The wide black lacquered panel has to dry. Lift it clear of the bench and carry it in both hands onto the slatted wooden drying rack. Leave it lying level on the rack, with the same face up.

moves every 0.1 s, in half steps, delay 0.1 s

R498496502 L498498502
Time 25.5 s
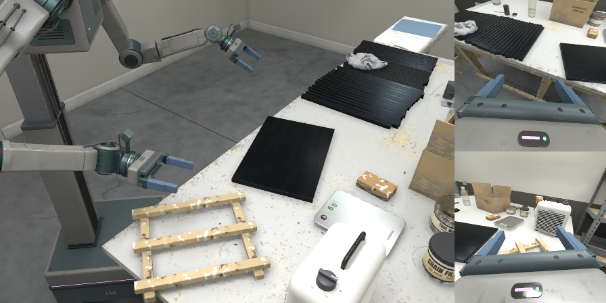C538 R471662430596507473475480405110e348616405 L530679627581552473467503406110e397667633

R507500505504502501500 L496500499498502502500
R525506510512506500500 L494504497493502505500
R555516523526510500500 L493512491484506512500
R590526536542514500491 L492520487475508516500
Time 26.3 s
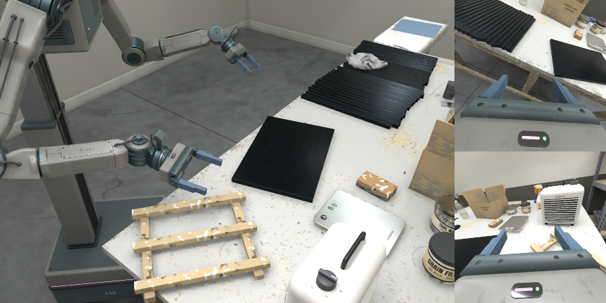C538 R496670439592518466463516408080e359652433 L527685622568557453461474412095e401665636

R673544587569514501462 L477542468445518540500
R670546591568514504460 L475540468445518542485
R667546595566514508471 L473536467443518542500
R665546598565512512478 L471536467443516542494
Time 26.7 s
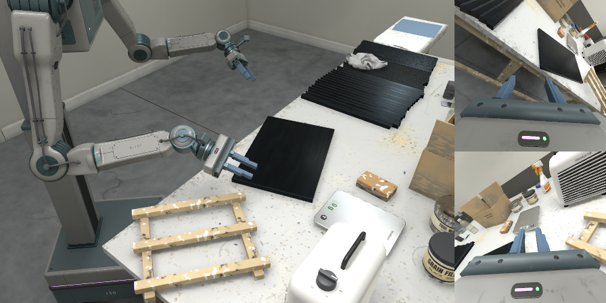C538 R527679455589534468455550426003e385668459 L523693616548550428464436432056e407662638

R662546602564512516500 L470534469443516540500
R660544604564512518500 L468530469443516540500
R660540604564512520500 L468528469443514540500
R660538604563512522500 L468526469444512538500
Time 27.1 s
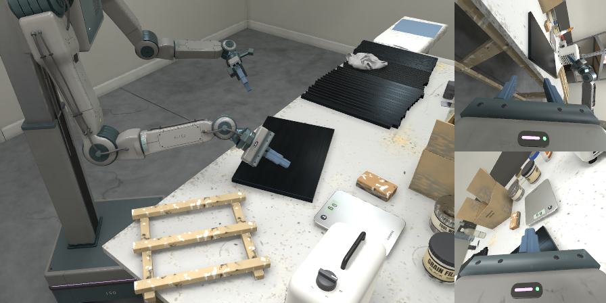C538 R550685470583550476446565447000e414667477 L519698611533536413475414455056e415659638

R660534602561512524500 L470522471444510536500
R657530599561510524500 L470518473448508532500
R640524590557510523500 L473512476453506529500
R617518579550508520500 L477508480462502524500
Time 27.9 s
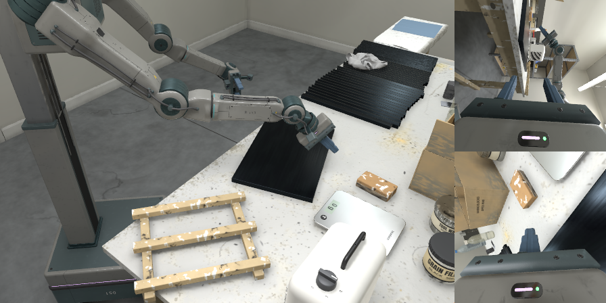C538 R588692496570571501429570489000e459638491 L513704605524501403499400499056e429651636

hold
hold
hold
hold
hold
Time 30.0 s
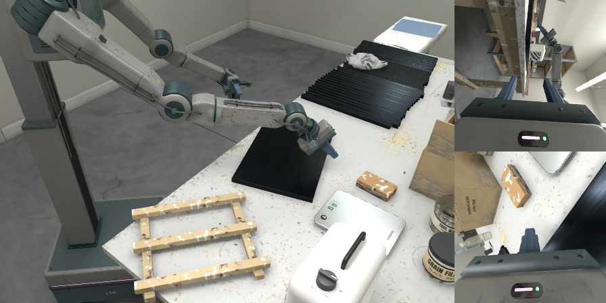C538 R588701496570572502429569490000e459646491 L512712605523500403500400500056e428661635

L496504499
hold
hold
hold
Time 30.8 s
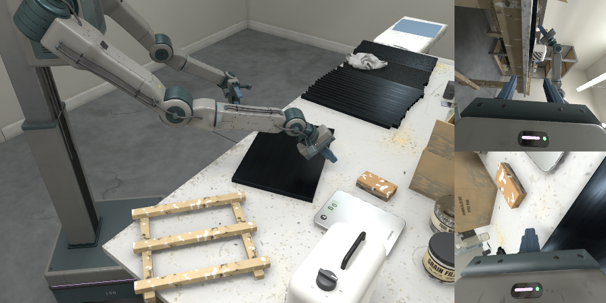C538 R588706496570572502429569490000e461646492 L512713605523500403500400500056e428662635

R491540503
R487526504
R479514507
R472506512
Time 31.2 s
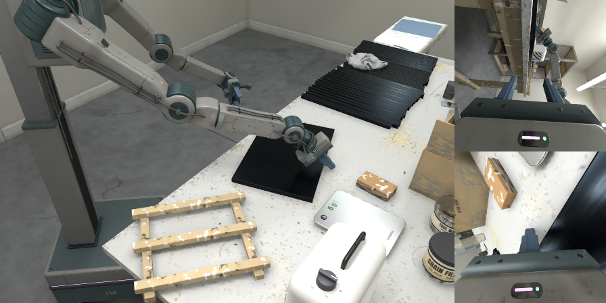C538 R587712497570572502429569490000e461646492 L512714605523500403500400500056e427662635

R459500518
R445498526
R428498535
R417498542
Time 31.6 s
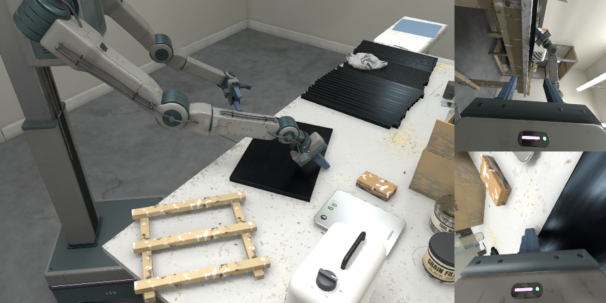C538 R581713500570571502429570490000e452656493 L513714605523500403500400500056e428662635

R410500545
R408500548
R408500546
R412502545
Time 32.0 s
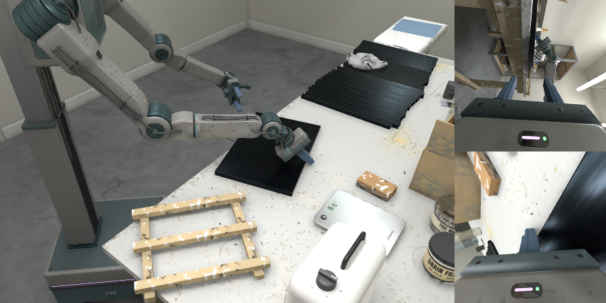C538 R568712506570571502429570490000e437667497 L512713605523500403500400500056e428662635

R423502539
R441502531
R460502520
hold
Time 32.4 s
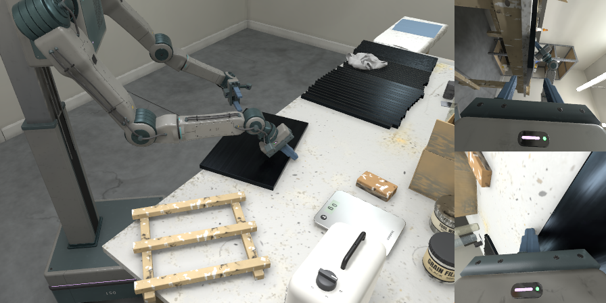C538 R556712512570571502429570490000e427672501 L512713605523500403500400500056e428662635

hold
hold
hold
hold
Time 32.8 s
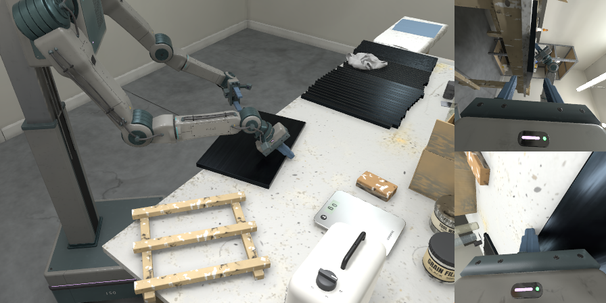C538 R555712512570571502429570490000e426672501 L512713605523500403500400500056e428662635

R496482499
R494462497498500498500
R475434490494502485500
R446420484488504470500
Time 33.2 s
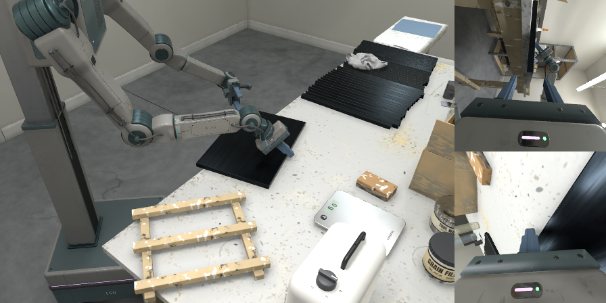C538 R554708512571570501430571490000e425673501 L512714605523500403500400500056e428662635

R400418478487506455500
R360422474486506445510
R332434472490506444507
R318444470496504445523
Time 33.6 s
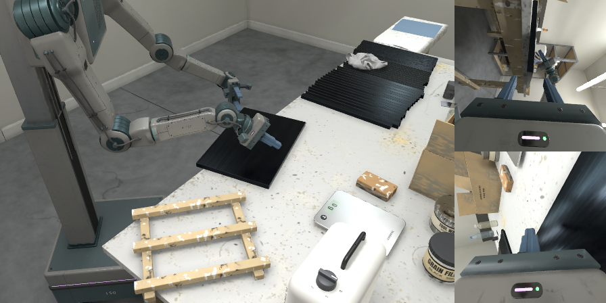C538 R536696508587549495450586486000e399681503 L512713605523500403500400500056e428662635

R314458471504500448500
R318468474510498451540
R331478482513494457537
R346484490512490461530 L498496498
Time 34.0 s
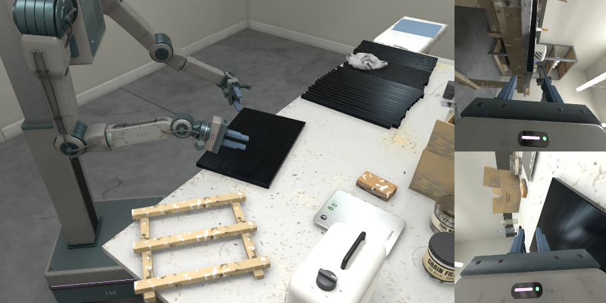C538 R508691504597525496475596490041e364681500 L512713605523500403500400500056e428662635

R365490499513486468500
R380496506512484472503
R391502513512480476500
R395508522511476479500
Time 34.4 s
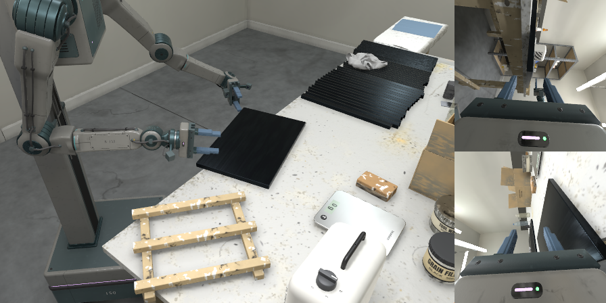C538 R487690504599509505491600496056e343675495 L512713605523500403500400500056e428662635

R399518535511470481500
R401532549510464485500
R413562567510460489500
R429588580505458495500
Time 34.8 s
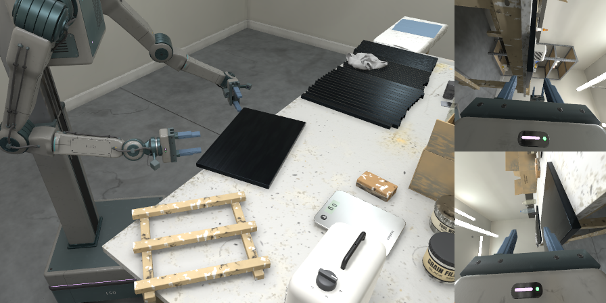C538 R472695511597500523500600501056e332670491 L512713605523500403500400500056e428662635

R467600580502468498500
R505596570498482502500
R529576551
R535552534498500502500
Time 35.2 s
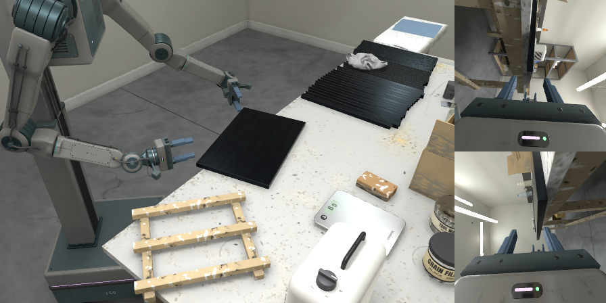C538 R470711523594499535501600501056e336672495 L512713605524500403500400500056e428662635

R524530518498502502500
hold
hold
R500500500
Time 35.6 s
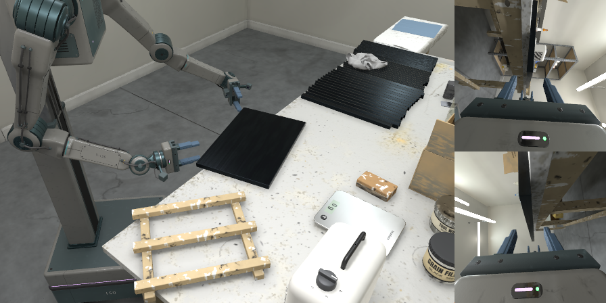C538 R473714525594500534500600500056e340674498 L512713605523500403500400500056e428662635

hold
hold
hold
hold
R500498498
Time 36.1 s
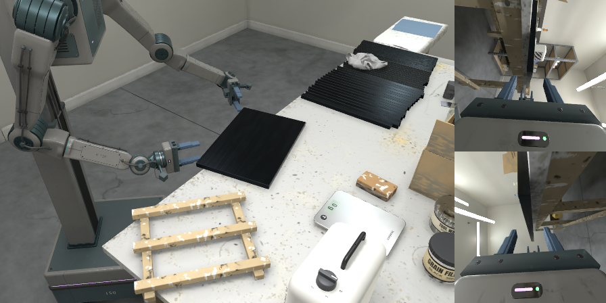C538 R473714525594500534500600500056e340674498 L512713605523500403500400500056e428662635

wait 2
R512498504 L502498486
R526496512 L507496471500498500500
R548494518 L518496450500496500500
R563494522500498500484 L526498437500494500484
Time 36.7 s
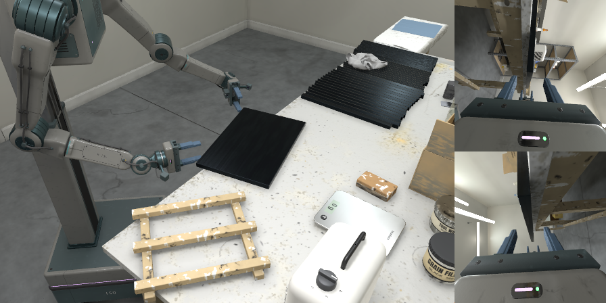C538 R475714526594500534500600500056e343675499 L513713602524500403500400500056e428662633

R571494523 L527498429
R571496525 L526498425
R561496522 L518496436
R546496517 L512496449
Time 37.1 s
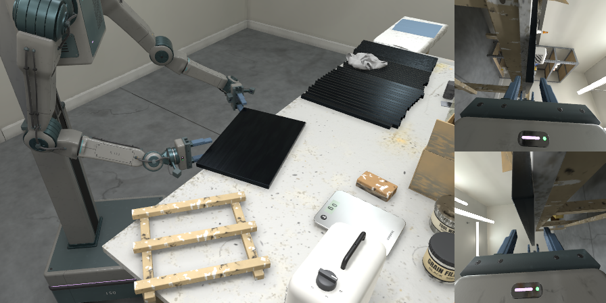C538 R487713530594500535500600500054e353678502 L518713591526500403500400500040e430662627

R527496510 L505496470
hold
R504498501
R500498500500500500460 L498496498500500500460
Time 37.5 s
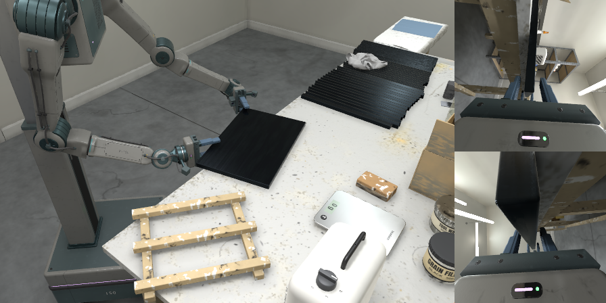C538 R491713532594500535500600500040e356679503 L519713586526500403500400500040e431662625

hold
hold
hold
hold
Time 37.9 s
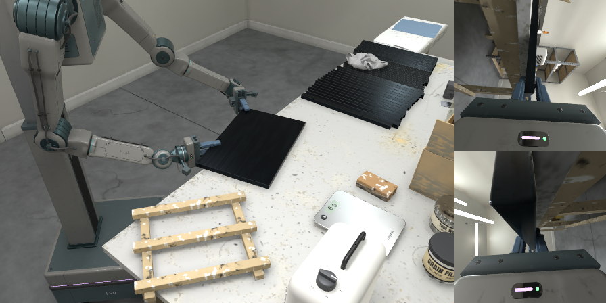C538 R491714532594500535500600500018e356679503 L519714586526500403500400500017e431662625

hold
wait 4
R498486500e502492500 L496484499e502490500
R498470500e502476500 L496468499e502474500
R498454500e504460501 L496452499e502456500
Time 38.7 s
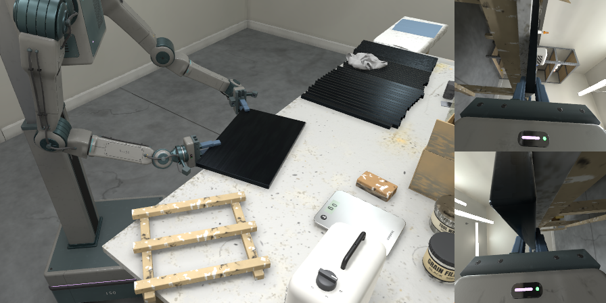C538 R491713532594501535499600500018e356678503 L519713586526501403501400500018e430661625

R498444500e504450499 L496442499e506444499
R498444500e504456499 L494446499e510446500
R496458499e504472499 L494460499e510462500
hold
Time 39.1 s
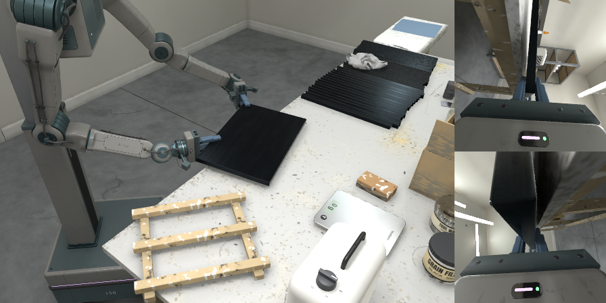C538 R492706532594502535497600501018e356671503 L519706586526502404503400498018e430654625

R498484500495500493500 L496484499495500493500
R498488500495500491500 L496488499495500491500
hold
hold
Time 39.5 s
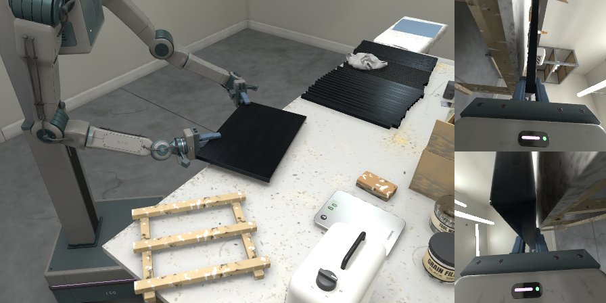C538 R492705532594501535499600501018e356670503 L520705586526501403502400499018e431653625

hold
R496480499495500493500 L494482499
R496470499 L494470499
R496450499 L494450499495498493500
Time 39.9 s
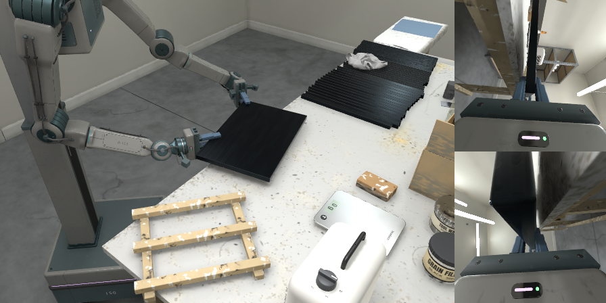C538 R492704532594501535499600500018e356670503 L520704586526501403501400499018e430654625

R494432497 L492430497
R484414483495504491500 L489414480495502491500
R471406465495508491500 L484406457495508491500
R455420440495514491500 L479420426495514491500
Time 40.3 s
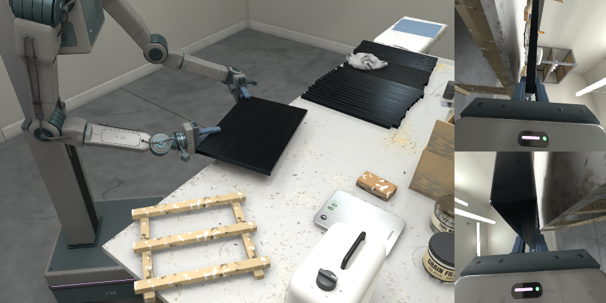C538 R490693530594500534500600500018e351669504 L519693584525500403500400500018e421660624

R443444422495518493500 L473444403495518493500
R436468415497520493500 L470470392497518493500
R436482415497520495500 L470484392497518495500
R439488424497520495500 L471490398497518495500
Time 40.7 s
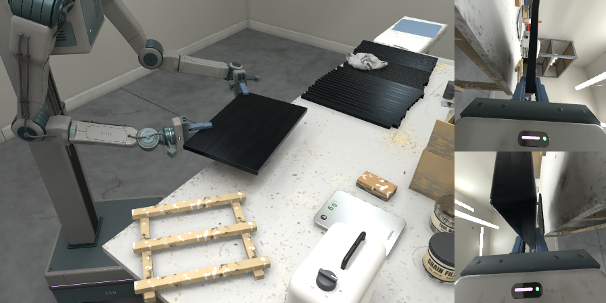C538 R482688519597499525501600500018e340665498 L516687570516500401499400500018e420661615

R442488428497518495500 L470492404495516495500
R443490435497516495500 L469492410497516495500
R443492435497516495500 L467494410497516495500
R439492434497516493500 L466492406497516495500
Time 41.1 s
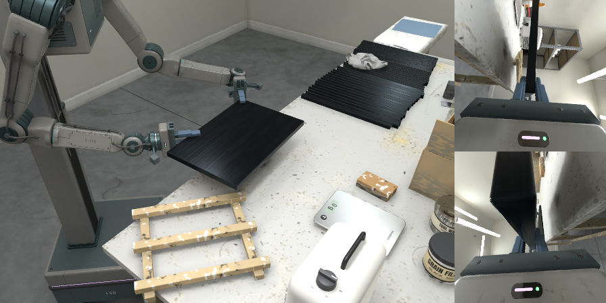C538 R474687507599500514501600500018e331661491 L512687555505500400500400500018e422660606

R436492429497518493500 L463494401495516495500
R431500425497518495500 L460500393497518495500
R427508422499518496500 L457510386498518498500
R427522424501518496500 L457522388500518498500
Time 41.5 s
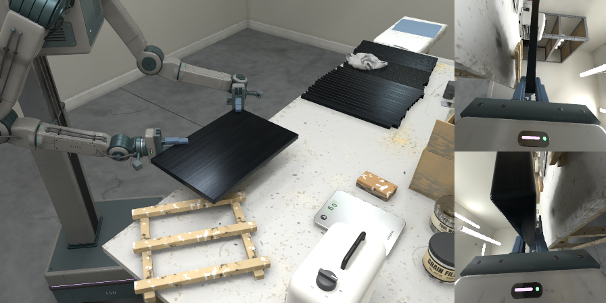C538 R462688493600500501500600500018e323656485 L506688536493501400500400499018e424658596

R432532431500516498500 L457534396500516498500
R442538442500514498500 L463540415500514498500
R454540456502510498500 L470542435502510500500
R470534473502506498500 L478534456502506500500
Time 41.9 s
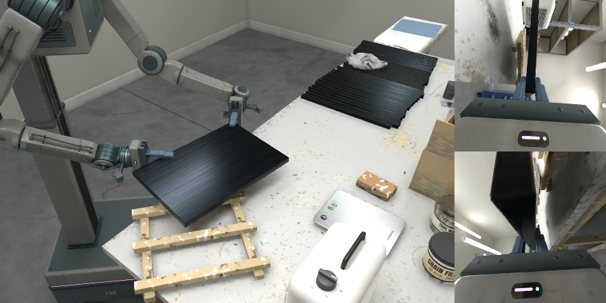C538 R453694484600502492498600503018e318652479 L501694523484503401501400497018e429653589

R482524485502502498500 L486524476502502500500
R491510495 L491512491
hold
L496496499497498495500
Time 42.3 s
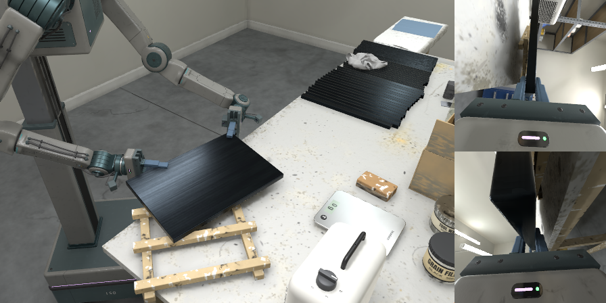C538 R451699481599504490496600506018e318651478 L499699518481505402503400494018e432651588

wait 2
L496494501497500495500
hold
L495494503
hold
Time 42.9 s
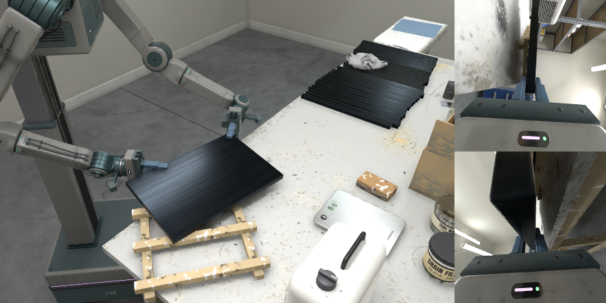C538 R451699481599504490497600505018e318651478 L499699518481505402503400494018e433650588

L495496503500500500529
hold
hold
hold
hold
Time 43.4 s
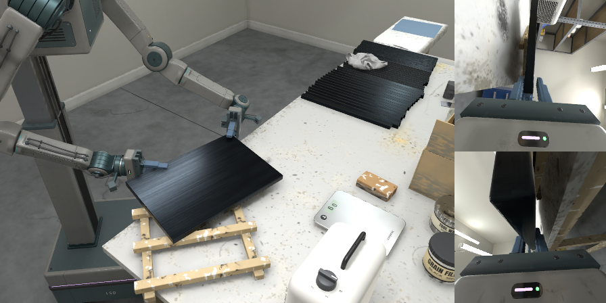C538 R451700481599505491495600504018e318651478 L499699518481505402503400494046e433650588

hold
L497496504
R498490502500500490500 L500496512
R498490502500498488500 L502494527500498500500
R498490500500498484500 L506492552
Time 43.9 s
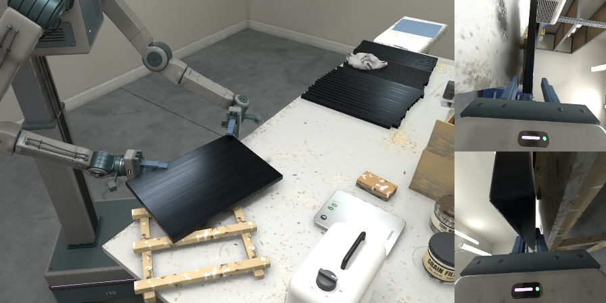C538 R451700481599505491496600505018e318651478 L500699519481505402503400494047e432651589

R498490498501498482500 L511490575
R496488489502494484500 L516476596
R492488476500490486500 L518460608500500500500
R486490457498484490500 L517444610
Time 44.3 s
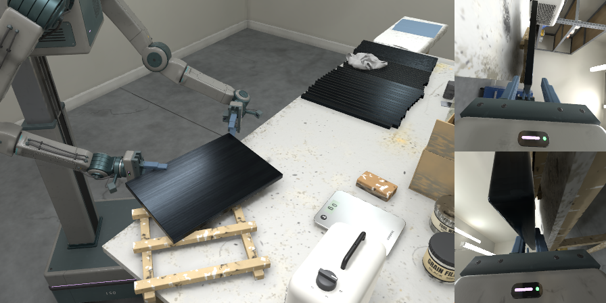C538 R450700480600503492498600505018e318651474 L502697530482505402503400494047e430654595

R481492440495478493500 L516434604
R477492428493474495500 L514436591
R476492421493472491500 L512446581
R478492418493472491500 L508462566
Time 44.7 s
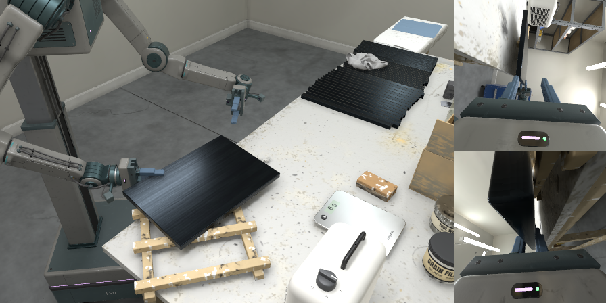C538 R447700471600504506496600504018e320645453 L505688546482506402504400494047e428656603

R480490418495474491500 L506474554
R482486418495472491500 L502486537
R483484416495472493500
R485486415495472493500
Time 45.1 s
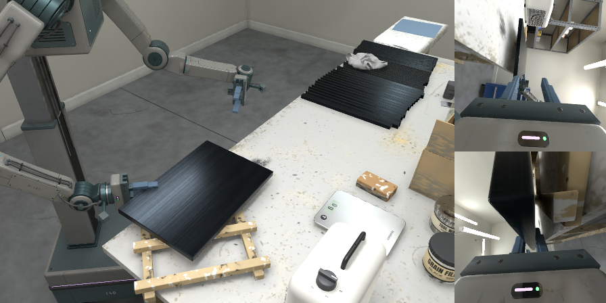C538 R445700456597504525495600501018e326635432 L506684555482505402504400494047e428656607

R487486415495472491500
R491488416497472491500
R493488416497472491500
R495490416497472491500 L497496504
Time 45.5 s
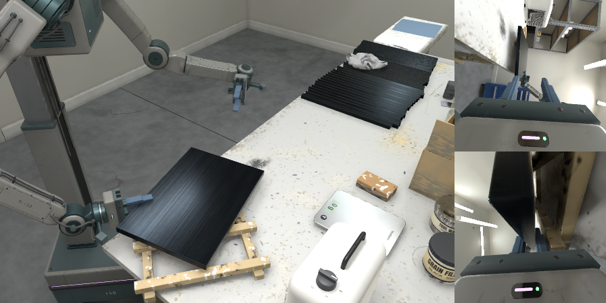C538 R443700443592505540495600499018e335627418 L506684555482505402504400494047e428656607

R497490415497472491500
R497490415499472492500
R499490415499472492500
R501488415501472492500
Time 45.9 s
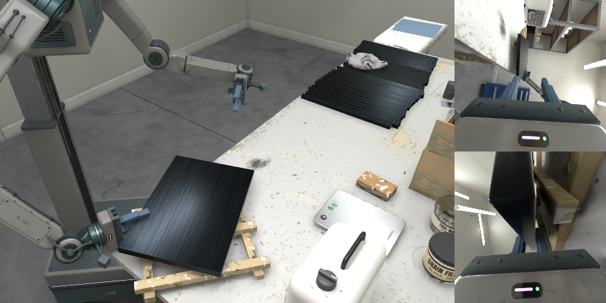C538 R443700429583505556496600497018e345624410 L506684555482505402504400494047e428656607

R505488416499472492500
R507488418501474494500
R508490422501476494500
R506490432501480494500
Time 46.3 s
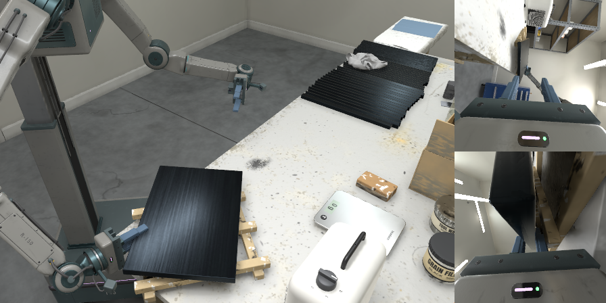C538 R444699415572505570497600496018e356627408 L506684555482505402504400494047e428656607

R507490444501484494500
R504490458501488494500
R503490470501492494500
R501490482501496494500
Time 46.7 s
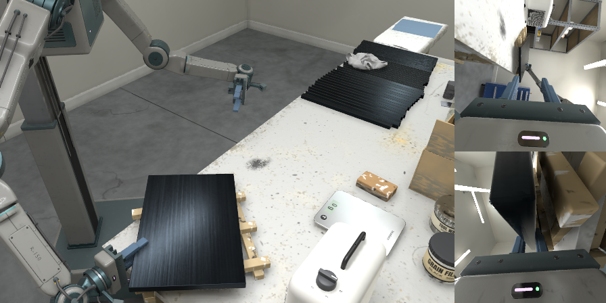C538 R446699406564505577498600495018e366632409 L506684555482505402504400494047e428656607

hold
R498490500503500496500
R498490502505500497500
hold
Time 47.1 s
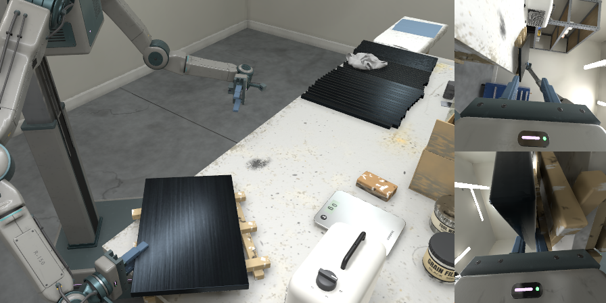C538 R446699404562505578498600495018e367633409 L506684555482505402504400494047e428656607

hold
hold
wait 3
R497486506 L497496506
hold
